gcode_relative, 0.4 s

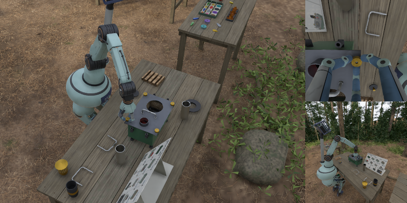R 366 -281 193, 0 -2 -100, -88 48 -1, 25, tips 0 -19 146, 19 11 147, -18 11 147. Base. Camera 955 -1329 1575, -27 65 -71, 90 42 5

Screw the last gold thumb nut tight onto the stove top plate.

G91 G1 X0.1 Y-0.2 Z0.3 A0.0 B0.0 C0.0 S35.3
M100 (thumb) 0.0 -5.0 -0.1
M100 (index) 2.2 1.1 0.1
M100 (middle) -1.9 1.3 0.2
